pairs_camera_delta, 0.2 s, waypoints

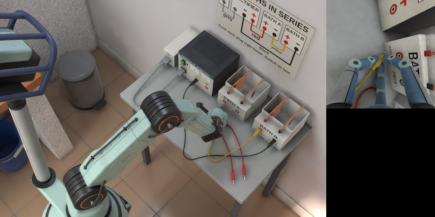R 243 13 1759, 25 -28 93, 91 -26 -33, 13, tips 0 -14 147, 12 7 147, -13 9 148. Base. Camera 2391, -4 -51 -86

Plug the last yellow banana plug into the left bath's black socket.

position x=+0 y=+1 z=+2 rotation rx=-0.1 ry=+0.0 rz=+0.0 grip=-3 thumb thumb_x=+0 thumb_y=-2 thumb_z=+0 index index_x=-5 index_y=-3 index_z=+0 middle middle_x=+0 middle_y=-1 middle_z=-1
